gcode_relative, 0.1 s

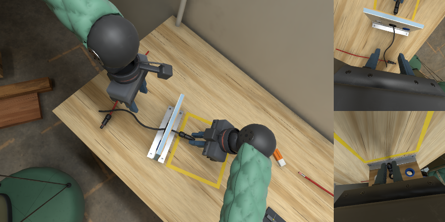R 810 95 65, -43 32 -84, -58 -81 -1, 16. L 651 210 197, 19 -14 -97, -58 -81 0, 50. Camera 605 -6 717, 20 30 -93, 96 -24 13

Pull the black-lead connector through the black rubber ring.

T1 G91 G1 X10.9 Y-7.5 Z-5.7 A0.2 B0.4 C0.0 S0.0
T2 G91 G1 X-0.7 Y0.8 Z2.1
